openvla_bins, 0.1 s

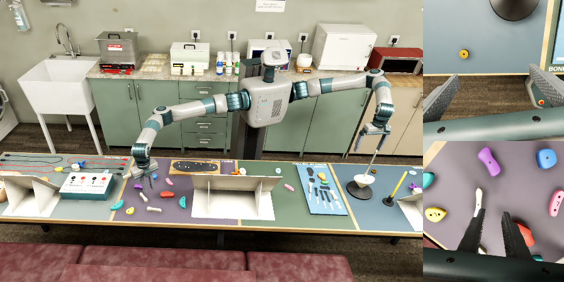R -332 249 1490, 0 79 62, 80 -37 47, 31. L 892 46 1619, -1 79 61, -99 5 -9, 128. Base. Camera 1178, 2 -79 -61

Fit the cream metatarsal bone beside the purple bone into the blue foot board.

124 129 128 128 127 128 62 128 128 128 128 128 128 255 128 128 128
